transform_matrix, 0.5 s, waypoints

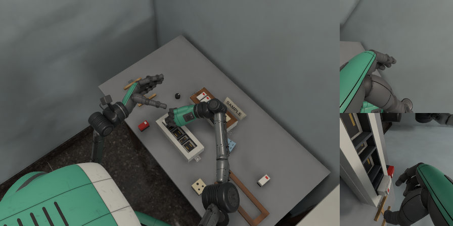R 580 15 85, 37 67 -65, -87 49 0, 37, tips 14 11 124, 15 82 125, 6 44 72, -10 40 61, -21 39 56. L 516 21 363, 47 -87 -13, -88 -48 7, 96, tips 15 12 123, 21 -106 124, 4 -106 125, -13 -107 122, -28 -104 102. Base. Camera 71 -231 1169, 42 21 -88, 38 -92 -5
right matrix: -0.317 -0.873 0.371 0.580 -0.563 0.489 0.666 0.015 -0.763 0.002 -0.646 0.085; gripper: 0.037; thumb: 0.014 0.011 0.124; index: 0.015 0.082 0.125; middle: 0.006 0.044 0.072; ring: -0.010 0.040 0.061; little: -0.021 0.039 0.056
left matrix: 0.119 -0.876 0.467 0.516 -0.080 -0.478 -0.875 0.021 0.990 0.067 -0.127 0.363; gripper: 0.096; thumb: 0.015 0.012 0.123; index: 0.021 -0.106 0.124; middle: 0.004 -0.106 0.125; ring: -0.013 -0.107 0.122; little: -0.028 -0.104 0.102
base: 0.000 0.000 0.000

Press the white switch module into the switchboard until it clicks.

right matrix: -0.310 -0.875 0.371 0.592 -0.570 0.483 0.664 0.007 -0.761 -0.006 -0.649 0.067; thumb: 0.015 0.011 0.124; middle: 0.006 0.044 0.074; ring: -0.010 0.041 0.066; little: -0.021 0.039 0.059
left matrix: 0.121 -0.875 0.469 0.517 -0.081 -0.480 -0.874 0.022 0.989 0.068 -0.129 0.363
base: 0.000 -0.001 0.000
